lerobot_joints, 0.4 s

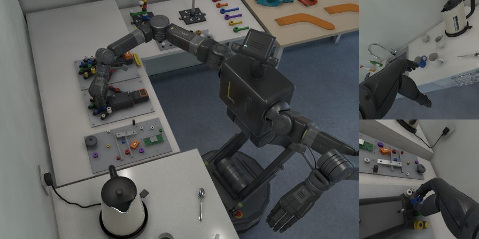R joints 102 71 -101 79 121 -53 -44, 540 -419 916, 5 5 -100, 75 65 7, 11, tips 14 33 124, 25 58 125, 6 59 125, -10 43 56, -22 42 51. L joints 33 106 11 94 106 -90 7, 352 503 1200, 0 0 -100, -100 0 0, 96, tips 15 12 123, 21 -106 124, 4 -106 125, -13 -107 122, -28 -104 102. Torso joints 240. Base. Camera 914 705 2250, -37 -50 -78, -83 55 4
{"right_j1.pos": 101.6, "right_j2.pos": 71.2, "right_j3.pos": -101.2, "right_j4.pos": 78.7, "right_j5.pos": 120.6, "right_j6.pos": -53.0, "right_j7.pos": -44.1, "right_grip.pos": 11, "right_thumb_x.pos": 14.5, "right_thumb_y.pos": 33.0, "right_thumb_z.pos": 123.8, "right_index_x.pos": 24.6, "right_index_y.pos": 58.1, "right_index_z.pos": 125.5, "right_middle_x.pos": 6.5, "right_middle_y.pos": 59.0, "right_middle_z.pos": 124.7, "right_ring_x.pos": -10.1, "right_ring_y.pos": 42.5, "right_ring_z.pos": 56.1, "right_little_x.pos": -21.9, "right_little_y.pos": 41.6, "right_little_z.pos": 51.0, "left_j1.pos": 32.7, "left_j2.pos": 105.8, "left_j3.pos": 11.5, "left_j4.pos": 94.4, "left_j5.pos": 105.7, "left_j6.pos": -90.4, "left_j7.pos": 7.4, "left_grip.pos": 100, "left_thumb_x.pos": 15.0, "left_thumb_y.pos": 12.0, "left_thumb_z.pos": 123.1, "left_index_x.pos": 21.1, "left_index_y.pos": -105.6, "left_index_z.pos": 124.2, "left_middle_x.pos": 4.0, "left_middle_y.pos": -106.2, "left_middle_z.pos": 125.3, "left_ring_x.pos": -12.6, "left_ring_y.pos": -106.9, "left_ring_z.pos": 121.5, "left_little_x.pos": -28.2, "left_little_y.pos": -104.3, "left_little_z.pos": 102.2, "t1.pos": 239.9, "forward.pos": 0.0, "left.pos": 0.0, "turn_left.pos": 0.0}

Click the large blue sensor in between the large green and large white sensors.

{"right_j1.pos": 101.5, "right_j2.pos": 71.1, "right_j3.pos": -101.3, "right_j4.pos": 78.9, "right_j5.pos": 120.4, "right_j6.pos": -52.6, "right_j7.pos": -43.8, "right_grip.pos": 0, "right_thumb_x.pos": 16.6, "right_thumb_y.pos": 48.8, "right_thumb_z.pos": 118.8, "right_index_x.pos": 22.5, "right_index_y.pos": 49.5, "right_index_z.pos": 122.5, "right_middle_x.pos": 6.0, "right_middle_y.pos": 52.2, "right_middle_z.pos": 121.8, "right_ring_x.pos": -10.5, "right_ring_y.pos": 42.0, "right_ring_z.pos": 56.6, "right_little_x.pos": -21.5, "right_little_y.pos": 41.6, "right_little_z.pos": 50.9, "left_j1.pos": 32.7, "left_j2.pos": 105.8, "left_j3.pos": 11.5, "left_j4.pos": 94.4, "left_j5.pos": 105.7, "left_j6.pos": -90.4, "left_j7.pos": 7.4, "left_grip.pos": 100, "left_thumb_x.pos": 15.0, "left_thumb_y.pos": 11.9, "left_thumb_z.pos": 123.1, "left_index_x.pos": 21.1, "left_index_y.pos": -105.6, "left_index_z.pos": 124.2, "left_middle_x.pos": 4.0, "left_middle_y.pos": -106.2, "left_middle_z.pos": 125.3, "left_ring_x.pos": -12.6, "left_ring_y.pos": -106.9, "left_ring_z.pos": 121.5, "left_little_x.pos": -28.2, "left_little_y.pos": -104.3, "left_little_z.pos": 102.2, "t1.pos": 240.0, "forward.pos": 0.0, "left.pos": 0.0, "turn_left.pos": 0.0}
